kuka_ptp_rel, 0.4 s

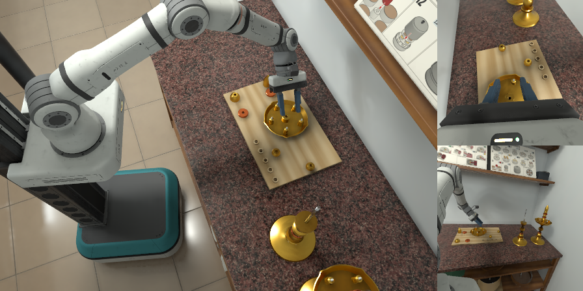R joints -19 63 69 -46 66 -54, 721 70 115, 10 -67 -74, -99 -16 1, 42. Torso joints 605. Base. Camera 456 -515 1060, 2 45 -89, 100 -8 -2

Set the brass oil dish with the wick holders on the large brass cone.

PTP_REL {A1 -1.47, A2 4.87, A3 -4.66, A4 0.69, A5 0.67, A6 1.35}
